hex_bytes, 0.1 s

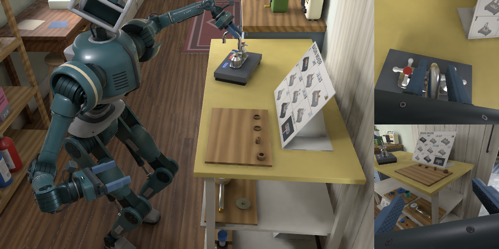R -242 769 797, 84 7 54, 54 -23 -81, 110. L 220 747 1727, 67 67 -32, -43 1 -90, 31. Base. Camera 952, -3 60 80, 100 5 0

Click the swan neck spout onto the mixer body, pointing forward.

80080080080080080000080C7FE7A1800800800B88800800800
